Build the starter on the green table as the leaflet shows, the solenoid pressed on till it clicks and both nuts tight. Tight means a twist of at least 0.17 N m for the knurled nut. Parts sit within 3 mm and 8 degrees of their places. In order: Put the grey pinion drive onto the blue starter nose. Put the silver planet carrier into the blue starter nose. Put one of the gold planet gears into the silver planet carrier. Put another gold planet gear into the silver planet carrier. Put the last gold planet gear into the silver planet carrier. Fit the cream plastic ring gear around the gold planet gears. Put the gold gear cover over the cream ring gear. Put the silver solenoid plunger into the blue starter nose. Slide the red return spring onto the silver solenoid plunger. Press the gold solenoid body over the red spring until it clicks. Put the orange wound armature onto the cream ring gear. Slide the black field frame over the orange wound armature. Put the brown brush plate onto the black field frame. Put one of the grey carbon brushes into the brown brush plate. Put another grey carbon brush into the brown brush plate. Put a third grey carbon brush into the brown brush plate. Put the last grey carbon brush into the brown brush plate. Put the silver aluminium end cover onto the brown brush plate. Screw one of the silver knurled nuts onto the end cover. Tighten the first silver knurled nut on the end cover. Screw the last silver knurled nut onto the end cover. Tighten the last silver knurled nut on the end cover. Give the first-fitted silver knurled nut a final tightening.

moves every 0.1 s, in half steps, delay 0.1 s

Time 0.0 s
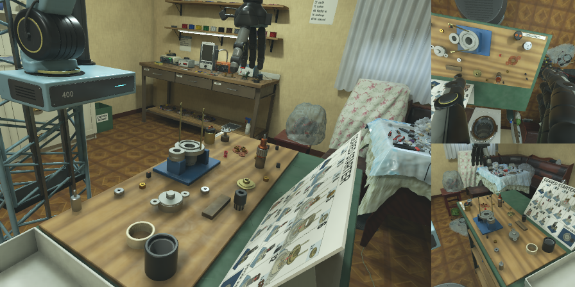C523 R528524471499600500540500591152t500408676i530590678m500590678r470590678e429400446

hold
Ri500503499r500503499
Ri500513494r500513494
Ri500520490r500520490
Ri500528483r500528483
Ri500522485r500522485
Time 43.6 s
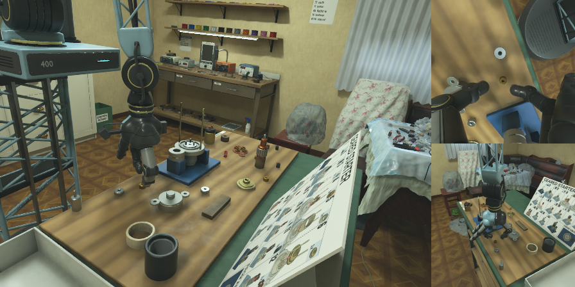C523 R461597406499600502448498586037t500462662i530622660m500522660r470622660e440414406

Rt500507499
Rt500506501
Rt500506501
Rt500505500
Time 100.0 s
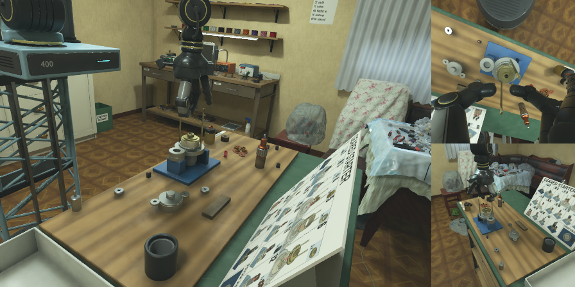C523 R487558438501600501523499597024t500475658i530624657m500522660r470625657e426393429

R422456413502536501500
R414490406502536501500
R413516403502536501500
R413532403502536501500
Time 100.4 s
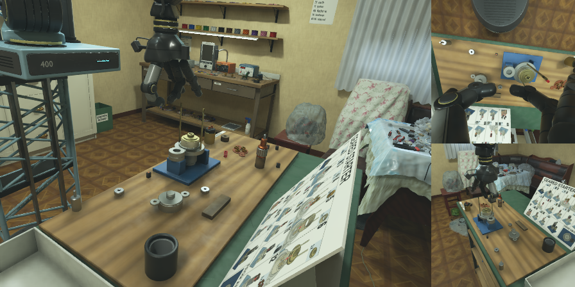C523 R469551418502600502549497587024t500475658i530625657m500522660r470625657e406385427

R416546407500534500500
R418554411500532500500
R422562413499530502500
R422568416499530502500
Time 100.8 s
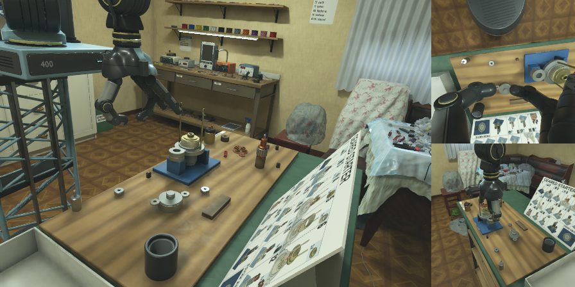C523 R454560402502600503566496575024t500475658i530625657m500522660r470625657e403387419

R425574420497530501500
R430578423498530499500
R434584428498530499500
R444580438498528499500
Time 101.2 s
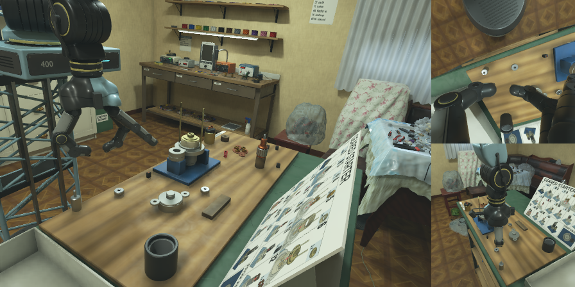C523 R439575386503600503581496559024t500475658i530625657m500522660r470625657e405395404

R460570455497522501500
R474552473497516501500
R488534486497510501500
R495520492499506502500
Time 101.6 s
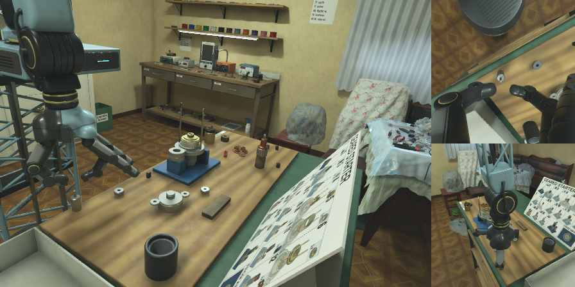C523 R431589378503600502589496546024t500475658i530625657m500522660r470625657e409405391

R499512497500504500500
R500508500
hold
hold
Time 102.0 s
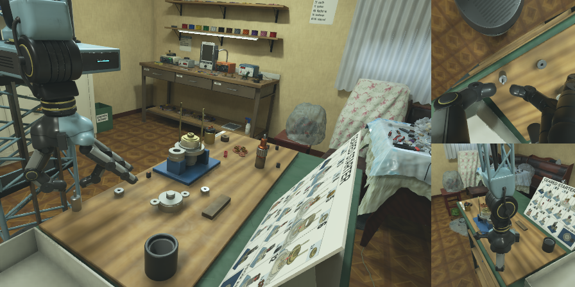C523 R431591377503600502590496544024t500475658i530625657m500522660r470625657e411408388

hold
hold
hold
R502518504t500501500m500498500
R503536507t500503499i500497502m500496498r500497503
